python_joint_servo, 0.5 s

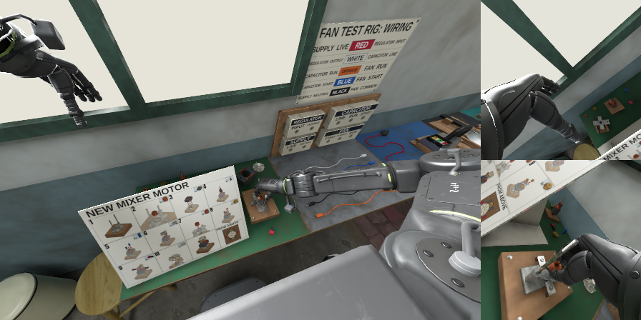R joints 69 73 -111 122 18 -18 52, 406 -203 882, 12 13 -98, 73 66 18, 12, tips 13 26 104, 20 52 105, 5 49 105, -9 36 47, -18 35 43. L joints 149 44 -124 109 100 -68 58, 500 177 1287, 0 0 -100, -100 0 0, 81, tips 13 10 103, 18 -89 104, 3 -90 105, -11 -90 102, -24 -88 86. Torso joints 791. Base. Camera 128 -25 1459, 63 -20 -75, -31 -95 0
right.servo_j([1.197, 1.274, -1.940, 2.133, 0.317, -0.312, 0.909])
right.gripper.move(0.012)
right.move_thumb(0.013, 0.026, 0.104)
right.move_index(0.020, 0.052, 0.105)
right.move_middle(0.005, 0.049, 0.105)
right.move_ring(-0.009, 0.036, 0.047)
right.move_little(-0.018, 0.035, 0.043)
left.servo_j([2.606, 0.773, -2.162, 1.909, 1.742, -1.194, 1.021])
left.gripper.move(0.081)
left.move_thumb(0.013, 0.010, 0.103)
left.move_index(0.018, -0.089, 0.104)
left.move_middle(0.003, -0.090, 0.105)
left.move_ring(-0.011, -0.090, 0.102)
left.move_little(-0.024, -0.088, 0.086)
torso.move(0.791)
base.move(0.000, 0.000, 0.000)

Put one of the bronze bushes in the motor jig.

right.servo_j([1.129, 1.255, -1.901, 2.099, 0.254, -0.299, 0.951])
right.gripper.move(0.000)
right.move_thumb(0.014, 0.038, 0.101)
right.move_index(0.019, 0.045, 0.104)
right.move_middle(0.005, 0.045, 0.103)
